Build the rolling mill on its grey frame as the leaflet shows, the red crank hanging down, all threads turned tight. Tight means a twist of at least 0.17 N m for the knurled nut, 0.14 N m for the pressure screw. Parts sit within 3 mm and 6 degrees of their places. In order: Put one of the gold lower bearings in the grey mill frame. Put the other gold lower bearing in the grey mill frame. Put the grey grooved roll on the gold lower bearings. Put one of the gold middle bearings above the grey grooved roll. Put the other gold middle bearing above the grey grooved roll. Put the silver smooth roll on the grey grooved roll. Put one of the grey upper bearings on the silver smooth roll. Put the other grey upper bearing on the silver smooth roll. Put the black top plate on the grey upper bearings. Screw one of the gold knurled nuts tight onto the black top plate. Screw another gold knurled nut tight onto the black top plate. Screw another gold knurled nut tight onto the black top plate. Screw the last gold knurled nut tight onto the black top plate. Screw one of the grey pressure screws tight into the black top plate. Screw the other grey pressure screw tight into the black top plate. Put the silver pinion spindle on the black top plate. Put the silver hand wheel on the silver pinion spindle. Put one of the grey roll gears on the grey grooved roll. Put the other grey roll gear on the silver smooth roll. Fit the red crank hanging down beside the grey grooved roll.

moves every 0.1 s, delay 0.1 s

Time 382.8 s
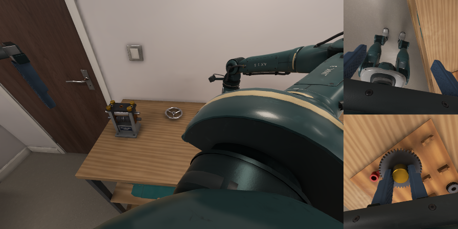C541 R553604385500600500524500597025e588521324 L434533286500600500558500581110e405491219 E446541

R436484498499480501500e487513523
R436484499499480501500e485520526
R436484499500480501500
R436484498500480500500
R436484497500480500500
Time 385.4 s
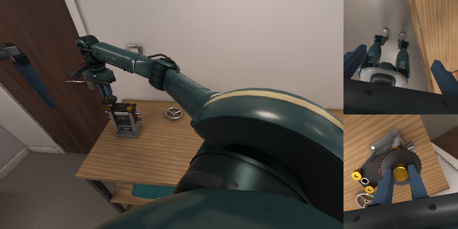C541 R422586381500600500407500536025e490544352 L434534286500600500558500581110e405491219 E446541

R500500501
R499502501501502500500
R500505501
R500506501500501499500
R500506501
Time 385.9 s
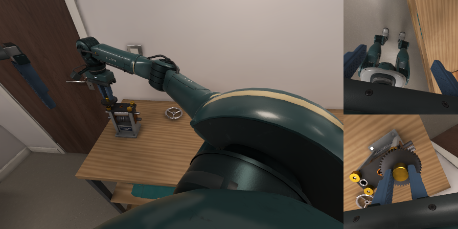C541 R422588382501600501408500539025e489545351 L434534286500600500558500581110e405491219 E446541

R500504500
R500502500
R500502501
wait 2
R500501501
R500499501
R500496500
R500493500
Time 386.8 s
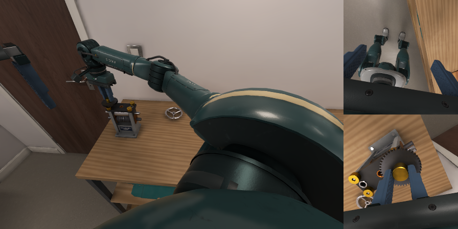C541 R422589382501600501408501539025e489545351 L434534286500600500558500581110e405491219 E446541

R500489499
R500486499500499500500
R500485498
R500491498
hold
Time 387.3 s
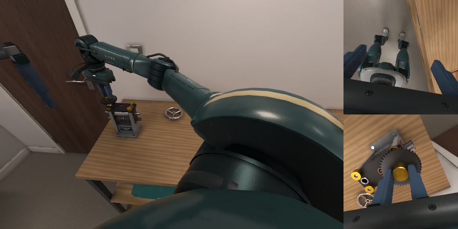C541 R422585382501600501408501538025e489543351 L434534286500600500558500581110e405491219 E446541

R500500500
hold
hold
hold
hold
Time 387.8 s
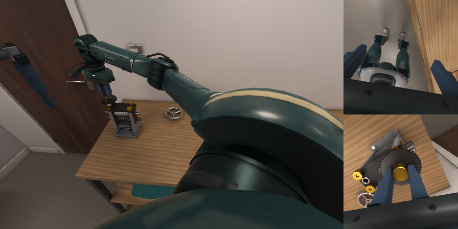C541 R422585381501600501408501538025e489543351 L434534286500600500558500581110e405491219 E446541

R500500501501501500500
R501502502
R501504502501501500500
R500506501
R500507500500501500500
R501508501
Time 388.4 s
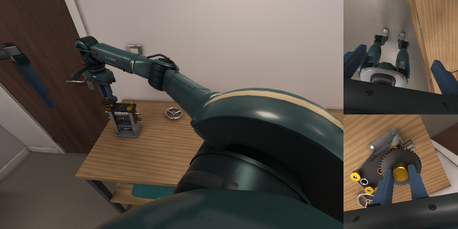C541 R422587382501600502408500540025e489545351 L434534286500600500558500581110e405491219 E446541

R500504501
R501502501
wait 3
R501501501
R500499501
R500496500
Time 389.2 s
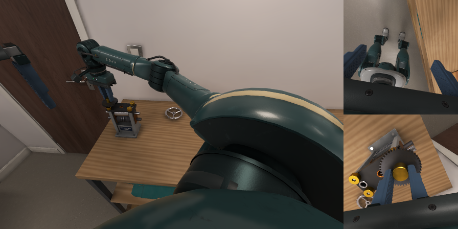C541 R422589382501600502408500540025e489545351 L434534286500600500558500581110e405491219 E446541

R500493500
R500489499
R500486499500499500500
R500484499
R500492498
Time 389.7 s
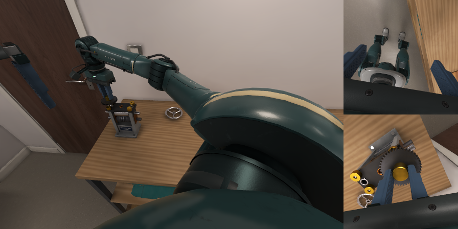C541 R422585382501600502408500539025e489543351 L434534286500600500558500581110e405491219 E446541

R500499499
hold
hold
hold
hold
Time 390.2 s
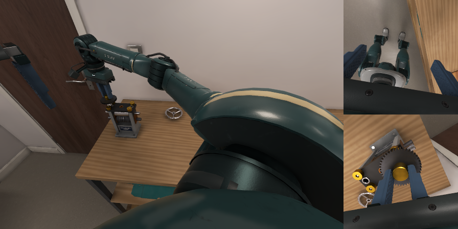C541 R422585382501600502408501539025e489543351 L434534286500600500558500581110e405491219 E446541

R500499500
R500499500500501500500
R501499501500502500500
R501501501500503500500
R501503501500504500500
R501505501500504500500
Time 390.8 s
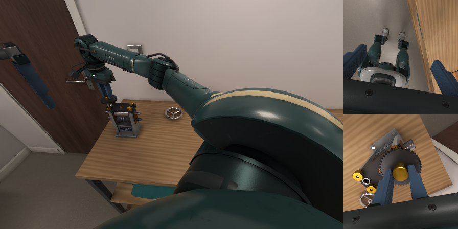C541 R422586382501600501410501543025e489544351 L434534286500600500558500581110e405491219 E446541

R501506501500503500500
R501506500
R501506500500501500500
R501504500
R501503500
